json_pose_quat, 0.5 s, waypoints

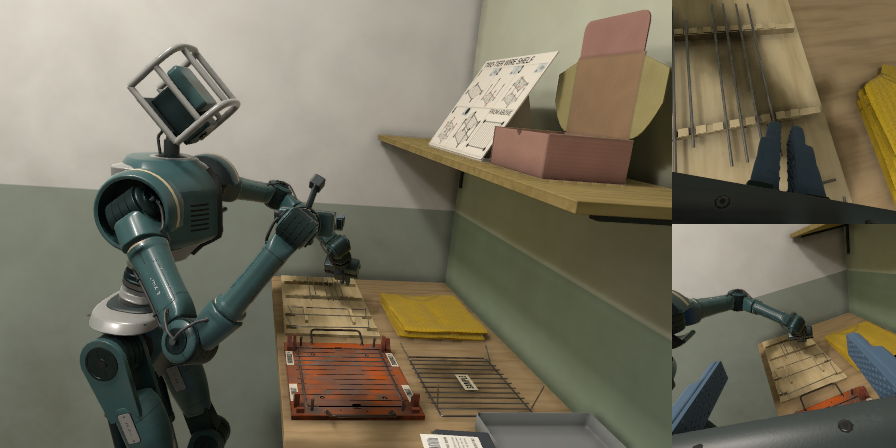R 417 -148 442, -1 100 -9, 100 1 0, 110. L 443 503 94, 9 67 -74, 99 -15 -2, 8. Base. Camera 600 -1332 691, -11 97 -21, 99 13 9
{"right": {"position": [0.417, -0.148, 0.442], "rotation": [0.481, -0.520, -0.526, -0.471], "gripper": 0.110}, "left": {"position": [0.443, 0.503, 0.094], "rotation": [0.242, -0.710, -0.604, -0.270], "gripper": 0.008}, "base": [0.000, 0.000, 0.000]}

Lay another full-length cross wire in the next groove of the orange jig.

{"left": {"position": [0.405, 0.659, 0.088], "rotation": [0.301, -0.567, -0.732, -0.228], "gripper": 0.009}}
